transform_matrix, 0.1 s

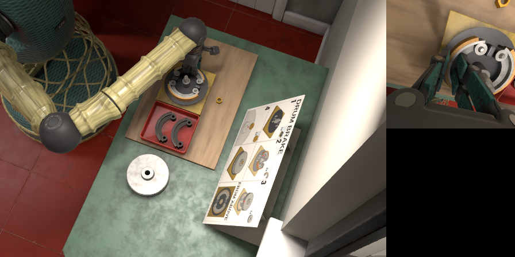R 686 91 84, 0 0 -100, 20 -98 0, 15. Camera 1114 -612 1766, -17 29 -94, 85 53 1
matrix: 0.980 0.198 -0.001 0.686 0.198 -0.980 -0.002 0.091 -0.001 0.001 -1.000 0.084; gripper: 0.015

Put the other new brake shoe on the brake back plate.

matrix: 0.980 0.198 0.000 0.686 0.198 -0.980 -0.002 0.091 -0.001 0.002 -1.000 0.084; gripper: 0.031
